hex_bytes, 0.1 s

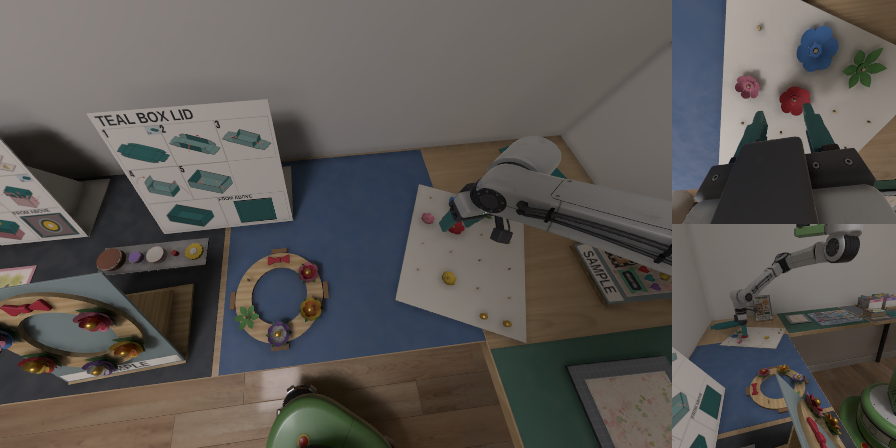R 307 521 237, 0 100 -1, 98 0 19, 53. Base. Head 29 66. Camera 574, 0 91 41, 100 0 0

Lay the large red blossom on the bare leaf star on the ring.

80F83382C800800800677800800800800800
